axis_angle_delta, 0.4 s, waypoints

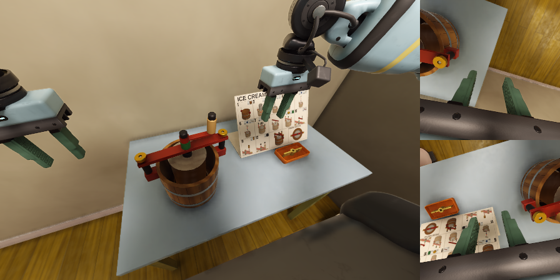R 452 -285 327, 0 0 -100, 0 100 0, 39. L 454 203 330, 0 0 -100, -10 100 0, 44. Base. Head -18 45. Camera 200 -24 548, 67 -21 -71, -30 -95 0

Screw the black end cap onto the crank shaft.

done
